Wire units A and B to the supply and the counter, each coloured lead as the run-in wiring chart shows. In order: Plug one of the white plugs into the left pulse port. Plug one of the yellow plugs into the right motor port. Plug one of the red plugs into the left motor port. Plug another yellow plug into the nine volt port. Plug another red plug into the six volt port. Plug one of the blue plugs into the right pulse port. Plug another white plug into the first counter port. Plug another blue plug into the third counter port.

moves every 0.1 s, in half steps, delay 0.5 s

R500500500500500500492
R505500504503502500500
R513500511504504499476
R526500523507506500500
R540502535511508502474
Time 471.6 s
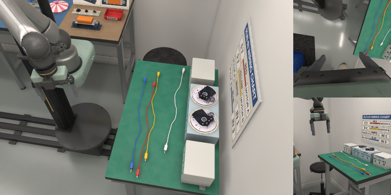C554 R421688386506600493599495510110e361618459

R558510547513510501500
R571520557514512499481
R576532564514512499500
R580540566514510499494e545492490
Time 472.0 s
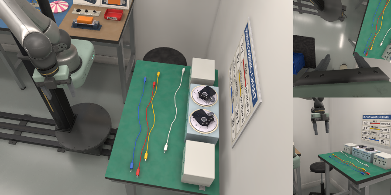C554 R423688387506600495600494508078e362618459

R580544566514510499500e545496484
R580544566513510498500e541500478
R578544564513510498500
R578544564513510498500
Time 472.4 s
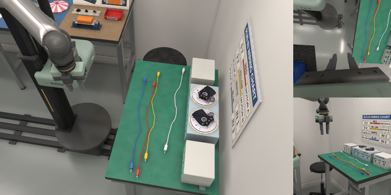C554 R437691399506600505600495499033e369616458

R580544563515510497500
R580544563514512495500
R581544565512512496500
R581544565512510496500
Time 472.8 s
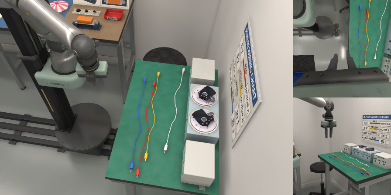C554 R454701413507599515599495491027e379615454

R580544563514510495500
R580544563514510495500
R581544565514510495500
R582544562513512493500
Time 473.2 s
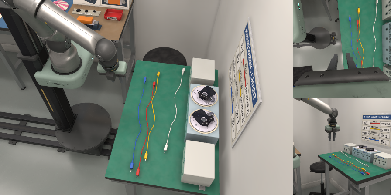C554 R472711427510596525598494482027e388618445

R582542562513512493500
R582542562513510493500
R582542562513510493500
R582542562513512493500
